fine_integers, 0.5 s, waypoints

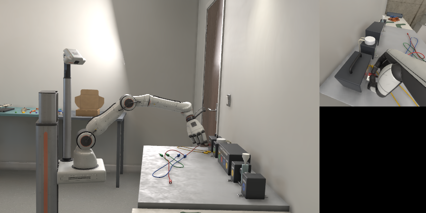R 840 -123 34, 46 -5 -89, -24 -97 -6, 0, tips 24 53 155, 26 78 158, 9 63 90, -14 61 80, -31 59 73. Base. Camera 14 -2087 507, 24 96 -11, 97 -24 3
84024,-12328,3361,-30214,3913,-7469,0,2400,5297,15481,2603,7842,15753,929,6346,8972,-1436,6106,8032,-3120,5886,7300,0,0,0

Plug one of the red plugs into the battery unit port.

85027,-12479,3427,-30214,3891,-7492,0,3009,8588,13383,3317,4735,13355,927,6343,8934,-1468,6116,8035,-3109,5890,7229,6,0,1
